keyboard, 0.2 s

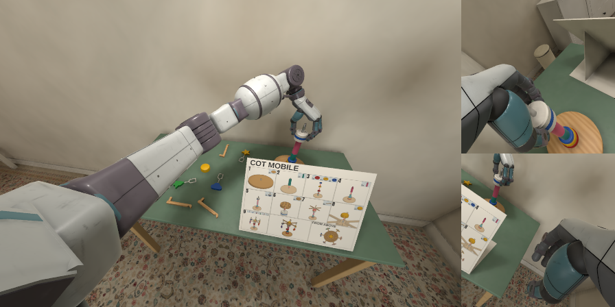R 590 285 120, 0 100 0, 13 0 99, 38, tips 21 29 153, 34 87 154, 9 87 154. L 333 415 598, 0 100 1, -87 0 50, 46, tips 21 -26 153, 34 -92 155, 9 -92 154. Base. Head 30 42. Camera 647, 0 67 74, 100 0 0

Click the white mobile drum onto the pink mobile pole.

L> r4 x15
